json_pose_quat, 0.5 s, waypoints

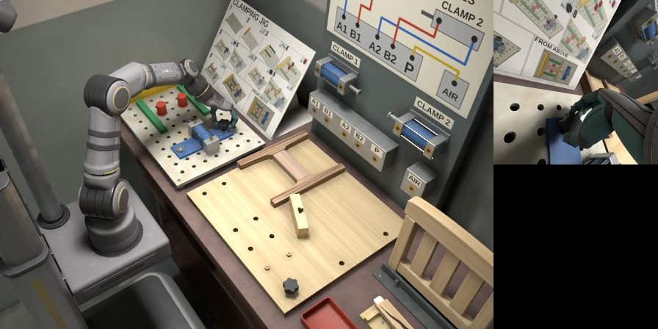R 508 137 70, 1 0 -100, 71 -71 1, 30, tips 7 18 104, 19 59 105, 4 61 106. Base. Camera -102 -872 1078, 40 58 -71, 82 -57 0
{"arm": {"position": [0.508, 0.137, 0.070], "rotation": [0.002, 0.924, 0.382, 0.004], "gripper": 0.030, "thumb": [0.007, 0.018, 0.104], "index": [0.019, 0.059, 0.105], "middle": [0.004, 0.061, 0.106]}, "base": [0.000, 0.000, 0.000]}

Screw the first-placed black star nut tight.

{"arm": {"position": [0.507, 0.136, 0.069], "rotation": [0.003, 0.949, 0.316, 0.003], "gripper": 0.014, "thumb": [0.019, 0.042, 0.097], "index": [0.017, 0.044, 0.101], "middle": [0.004, 0.052, 0.103]}}
